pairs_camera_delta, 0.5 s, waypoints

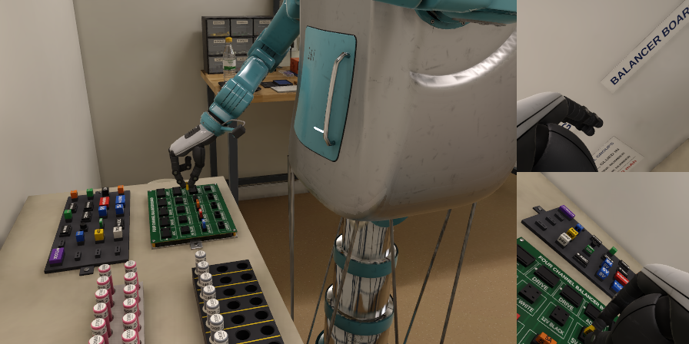R -164 25 984, -5 93 38, -98 2 -19, 0, tips 15 40 124, 16 55 125, 7 45 63. L -291 -277 575, -1 92 39, 97 -9 24, 96, tips 15 12 123, 21 -106 124, 4 -106 125. Base. Camera 476, 0 -92 -39

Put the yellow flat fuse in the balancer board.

R: position x=+15 y=+13 z=+24 rotation rx=+0.1 ry=+0.2 rz=-0.1 thumb thumb_x=+1 thumb_y=+8 thumb_z=-3 index index_x=+1 index_y=-8 index_z=-3 middle middle_x=+0 middle_y=+0 middle_z=+0 | L: position x=-1 y=-1 z=-1 rotation rx=-0.1 ry=+0.1 rz=-0.3 | base forward=+0 left=+0 turn_left=+0.0
